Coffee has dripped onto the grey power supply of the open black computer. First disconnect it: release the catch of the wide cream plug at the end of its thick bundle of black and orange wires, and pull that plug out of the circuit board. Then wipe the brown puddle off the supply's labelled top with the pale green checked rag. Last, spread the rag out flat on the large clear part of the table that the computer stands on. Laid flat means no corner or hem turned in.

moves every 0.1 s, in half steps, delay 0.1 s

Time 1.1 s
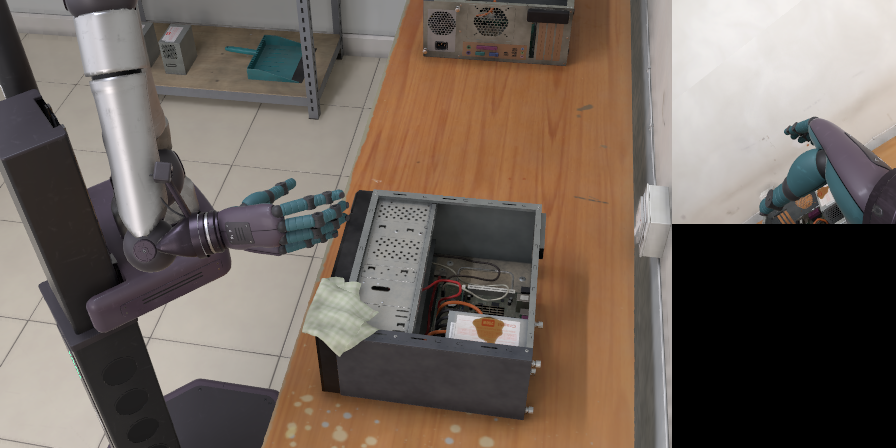C544 R481706477577509564562466430096t515488623i521606624m504606625r487607622l472604602e415641510

hold
Rm500498500
Ri498500500m500481499r500489501l500498501
Ri496500500m500456485r500458494l502476507
Ri495500500m502444462r502436467l506446496
Rm502458456r503448447l507438468
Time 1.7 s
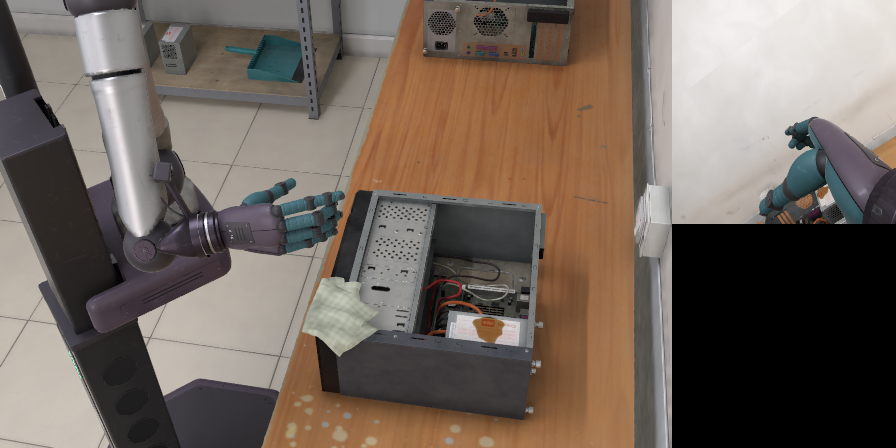C544 R481706477577509564562466430086t515488623i518605624m504574618r487579621l473590608e415641510

Ri498500500m502481468r502475456l504461454
Rl502488462
Rm500499493
Rt500501500i499499500m500500495r500501495l501501494
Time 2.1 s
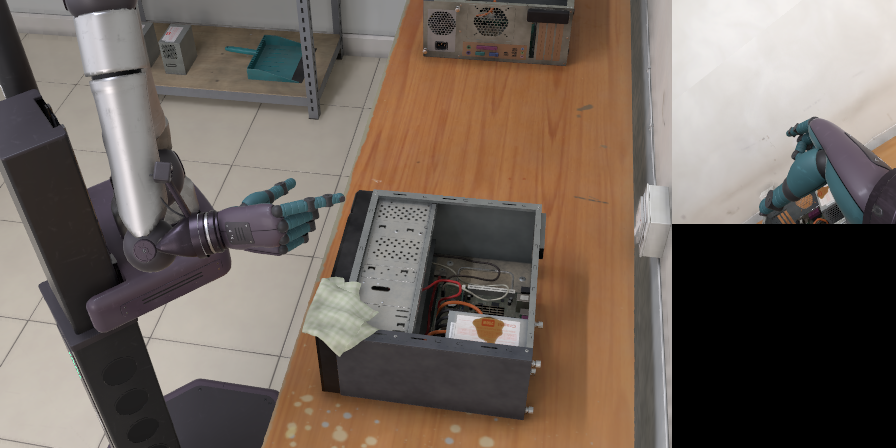C544 R481706477577509564562466430071t515488623i516605624m506543579r490539571l478539563e415641510

R509508503492496504500t500511501i499489501l500500498
R526522509481488512500t500514501
R540536514471482517500t500515501i500485501
R548542514465478522500t500513500i500487500
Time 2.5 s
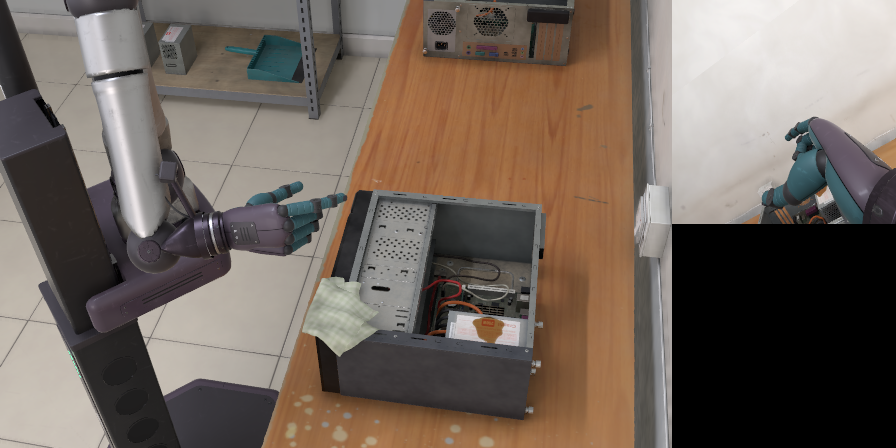C544 R483708478574516566566464434055t515499624i515595625m506544574r490540567l478539560e416641509

R550544515464478524500t499513500i500487500
R549544517464478524500t500513500i500488500
R549544517464480524500t500512500i500488500
R549542519465480522500t500510500i500488500
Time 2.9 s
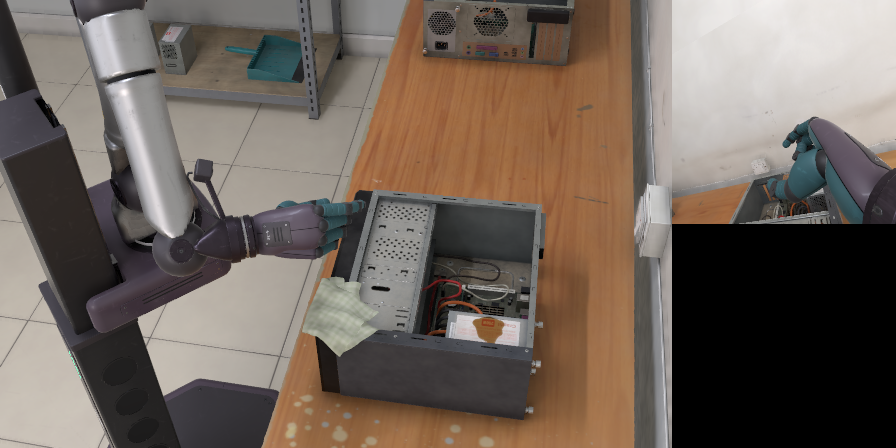C544 R491716480561539569579462452031t515515624i515579625m506544574r490540566l478539560e418642507

R549542519463478521500t500509500i500490500
R550544519463478521500t500508500i500495500
R550544519462478523500t500503500i500496500
R550544519464480524500i500499500
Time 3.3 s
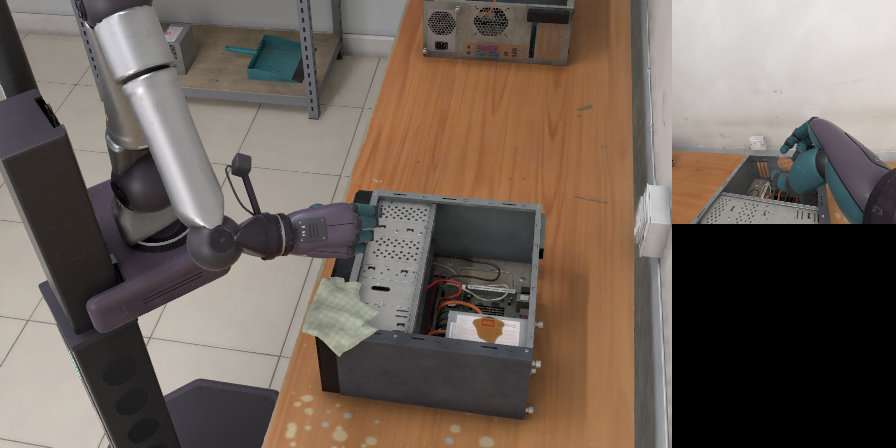C544 R499725483546560566589465470015t515525624i515568625m506543574r490540566l478539560e421642506

R550542521464480524500t501509498i502488498m500500499r500500498l501500499
R550544521465478522500t500502500i500498500m500500501r500500499l501500500
R550544521463478521500t501512497i501488497m500500499r500500498l500500499
R550546521463478521500t500497501i499505501m500500501r500500501l500500501
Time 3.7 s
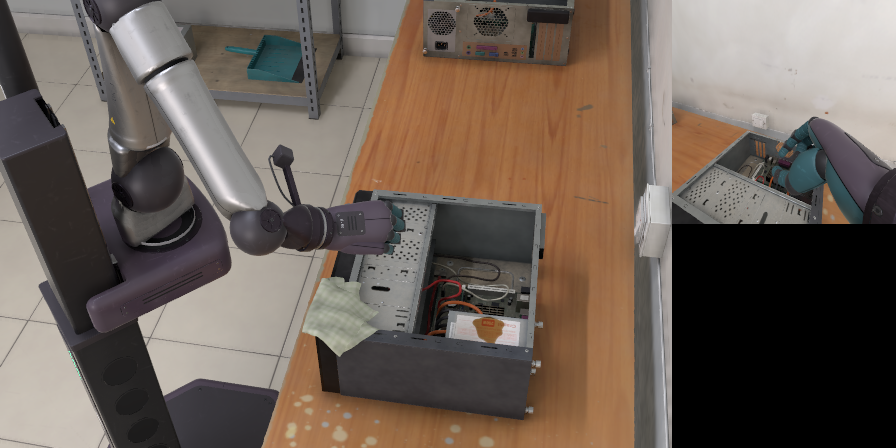C544 R507733487528578556596474489008t515530624i516562625m506543574r490540565l479539559e424642506

R550544521463480521500
R550546521463480521500r500500501
R550544521463478521500
R549546523464478524500
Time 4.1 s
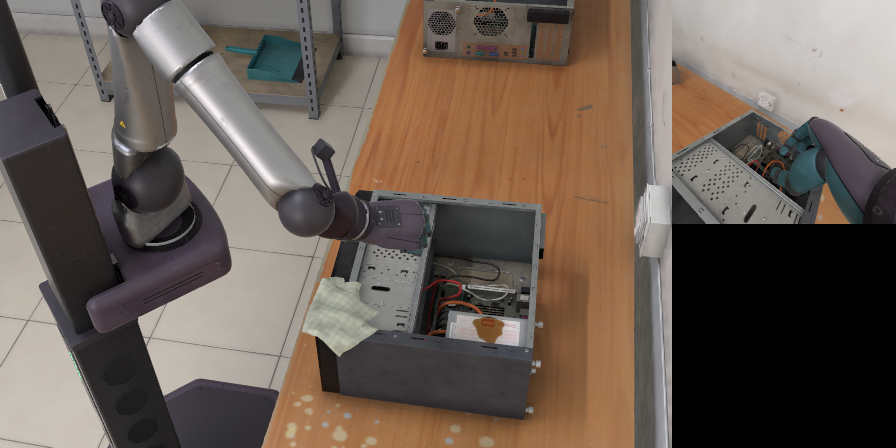C544 R515742490511591541599486506011t515528624i515565626m506543575r490540566l479539560e429643505

R549546523465478522500
R549548523465478522500
R549548523463478521500
R549548523463478521500
